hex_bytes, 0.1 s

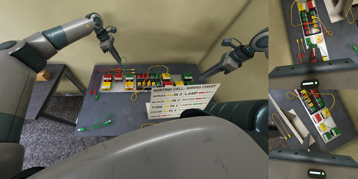R 419 427 354, -20 97 15, 61 1 79, 28. L -112 453 531, 38 92 -4, -8 -1 -100, 13. Base. Head -19 58. Camera 1521, 0 85 52, 100 0 0

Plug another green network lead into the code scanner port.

800800800800800800C868137A28FF81886E7C5FFF800800800800800
